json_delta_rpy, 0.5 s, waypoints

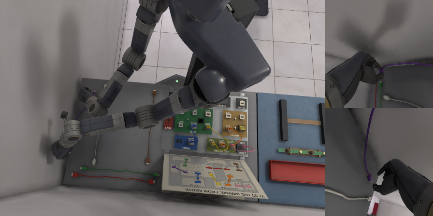R 508 -136 43, -38 -51 -77, 80 -60 0, 17, tips 15 24 124, 15 70 126, 6 43 74, -10 41 66, -22 39 60. L 703 107 122, 0 14 -99, -100 5 0, 2, tips 15 -35 124, 16 -59 125, 6 -44 65, -10 -42 58, -22 -41 53. Base. Camera 333 359 1206, -11 -21 -97, -90 43 1

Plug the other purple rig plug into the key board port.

{"right": {"position": {"x": 3.3, "y": -1.0, "z": -20.2}, "rotation": {"roll": -1.3, "pitch": 0.7, "yaw": -5.2}, "grip": 0.09, "thumb": {"thumb_x": 0.0, "thumb_y": 5.9, "thumb_z": 0.0}, "index": {"index_x": 0.1, "index_y": -7.0, "index_z": 0.0}, "middle": {"middle_x": -0.2, "middle_y": 0.4, "middle_z": -0.3}, "ring": {"ring_x": 0.0, "ring_y": 0.1, "ring_z": -0.3}, "little": {"little_x": 0.2, "little_y": -0.1, "little_z": 0.0}}, "left": {"position": {"x": 0.0, "y": 0.2, "z": 0.8}, "grip": 0.00, "thumb": {"thumb_x": 0.5, "thumb_y": -7.3, "thumb_z": -2.2}, "index": {"index_x": 0.8, "index_y": 5.8, "index_z": -1.8}, "middle": {"middle_x": -0.1, "middle_y": 0.1, "middle_z": 0.2}, "ring": {"ring_x": 0.3, "ring_y": 0.4, "ring_z": 0.4}, "little": {"little_x": 0.5, "little_y": 0.5, "little_z": 0.3}}, "base": {"forward": 0.1, "left": 0.0, "turn_left": 0.0}}
